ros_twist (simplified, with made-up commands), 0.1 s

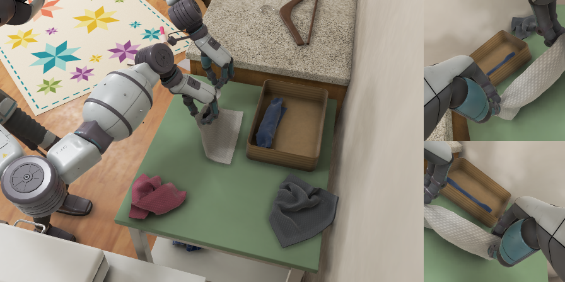R 759 6 155, 1 1 -100, 100 6 1, 0, tips 21 48 152, 30 70 154, 6 69 153. L 765 189 141, 0 0 -100, -98 18 0, 0, tips 21 -52 152, 29 -69 154, 6 -66 153. Camera 1004 -855 1079, -16 63 -76, 97 23 -1

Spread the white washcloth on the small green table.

right_twist: {linear: {x: -0.090, y: -0.001, z: -0.088}, angular: {x: 0.00, y: 0.00, z: 0.00}}
right_gripper: {position: 0.000}
right_thumb: {thumb_x: 0.000, thumb_y: 0.000, thumb_z: 0.000}
right_index: {index_x: 0.000, index_y: 0.000, index_z: 0.000}
right_middle: {middle_x: 0.000, middle_y: 0.000, middle_z: 0.000}
left_twist: {linear: {x: -0.082, y: 0.002, z: -0.081}, angular: {x: 0.00, y: 0.00, z: 0.00}}
left_gripper: {position: 0.000}
left_thumb: {thumb_x: 0.000, thumb_y: 0.000, thumb_z: 0.000}
left_index: {index_x: 0.000, index_y: 0.000, index_z: 0.000}
left_middle: {middle_x: 0.000, middle_y: 0.000, middle_z: 0.000}
